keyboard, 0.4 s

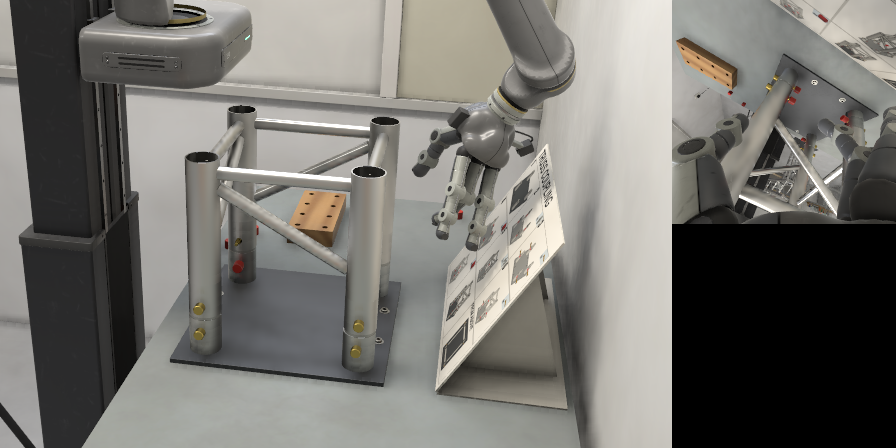R 181 554 1395, -52 83 19, 20 33 -92, 96, tips 0 -61 176, 30 125 157, 0 58 178, -30 124 157. Base. Camera 775, 2 41 91, 100 -4 0

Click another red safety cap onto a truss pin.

> a15 f29 w24 k12 e10 j5
